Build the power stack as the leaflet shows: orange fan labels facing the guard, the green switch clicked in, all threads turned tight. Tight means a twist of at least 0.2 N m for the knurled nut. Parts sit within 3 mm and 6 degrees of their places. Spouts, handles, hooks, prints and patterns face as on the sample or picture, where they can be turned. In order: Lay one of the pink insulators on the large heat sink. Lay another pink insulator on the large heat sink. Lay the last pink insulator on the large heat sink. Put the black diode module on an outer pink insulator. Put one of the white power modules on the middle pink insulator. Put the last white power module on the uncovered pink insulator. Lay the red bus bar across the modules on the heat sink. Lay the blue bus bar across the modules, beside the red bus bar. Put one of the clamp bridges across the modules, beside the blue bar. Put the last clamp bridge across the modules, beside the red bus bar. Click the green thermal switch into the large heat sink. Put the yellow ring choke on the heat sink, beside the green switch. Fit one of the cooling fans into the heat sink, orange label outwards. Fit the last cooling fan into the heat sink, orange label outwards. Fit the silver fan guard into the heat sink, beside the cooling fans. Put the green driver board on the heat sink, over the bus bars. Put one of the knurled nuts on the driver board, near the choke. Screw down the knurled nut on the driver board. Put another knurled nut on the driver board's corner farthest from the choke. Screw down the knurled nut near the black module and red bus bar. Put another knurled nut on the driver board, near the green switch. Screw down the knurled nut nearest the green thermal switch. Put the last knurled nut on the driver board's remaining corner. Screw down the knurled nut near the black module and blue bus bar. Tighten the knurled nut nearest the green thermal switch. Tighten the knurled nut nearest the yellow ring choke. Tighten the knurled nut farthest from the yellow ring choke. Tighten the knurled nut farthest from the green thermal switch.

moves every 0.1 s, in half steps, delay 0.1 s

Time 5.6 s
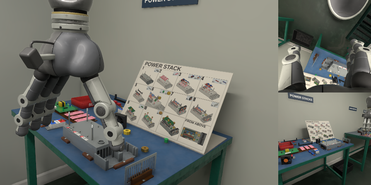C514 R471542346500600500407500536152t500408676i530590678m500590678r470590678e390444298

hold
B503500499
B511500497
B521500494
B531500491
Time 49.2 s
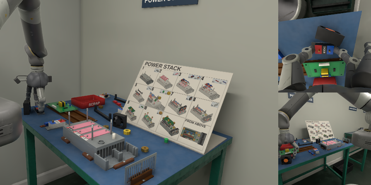C514 R380589518500600500443500582055t500459675i530620660m500537678r470618663e401458444

Ri500493505r500493505
Ri500493505r500495504
Rt500515497i500493505r500494504
Ri500493504r500496502
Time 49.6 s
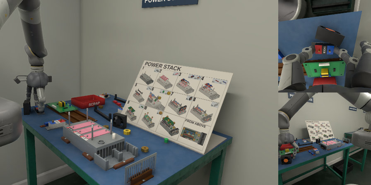C514 R380589518500600500443500582055t500459675i530611666m500537678r470611669e401458444

R500494500i500493504r500499501
R502484498i500493504
R512460490500506502500
R524438478500514502500i500496503
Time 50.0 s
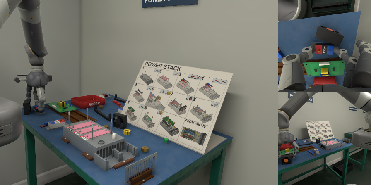C514 R380586517500600500443500582055t500459675i530603671m500537678r470605672e402455442

R545422459500524500500i500495503
R561416439500534500500
R577412427500544500500i500494503
R585416421498550500500
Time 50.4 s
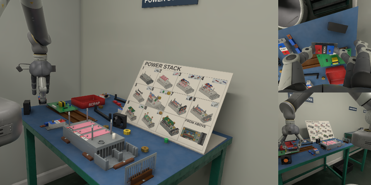C514 R391569507500600501462499593055t500459675i530598674m500537678r470606672e407438426

R587428419498550500500
R587446417498550500500
R587468417496552500500
R589486418496550500500
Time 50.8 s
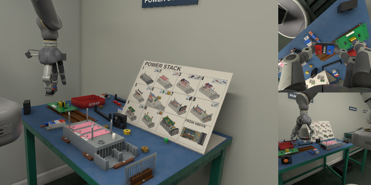C514 R411555489500600502501498600055t500459675i530595676m500537678r470606672e410426407

R589496418498550500500
R587498417498550500500
R587500417498550498500
R585504421498550498500
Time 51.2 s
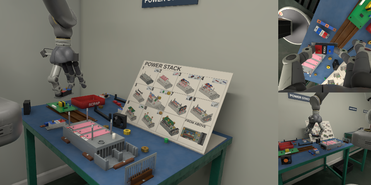C514 R430554471500600501539499592055t500459675i530595676m500537678r470606672e412422395

R579514427498546500500
R571526433498540500500
R553546451498528500500
R531560471500518498500
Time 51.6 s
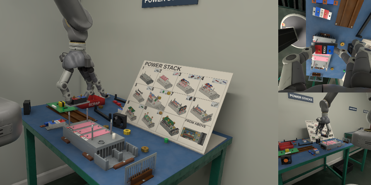C514 R447559455499600500567500574055t500459675i530595676m500537678r470606672e416421393

R514562488500508498500
R504550496
R500532498
R500516500
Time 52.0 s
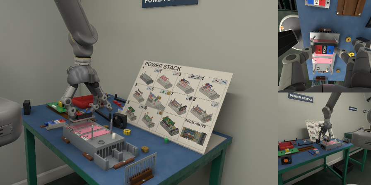C514 R450571452500600500571500570055t500459675i530595676m500537678r470606672e420424400

hold
hold
hold
hold
hold
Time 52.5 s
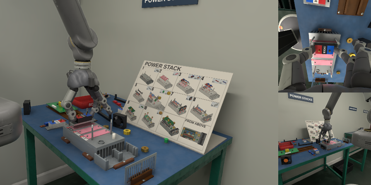C514 R450573452500600500571500570055t500459675i530595676m500537678r470606672e420425401

R498500500
R498500500500502500500
R498502500
R500506500
R500510498
R500510498
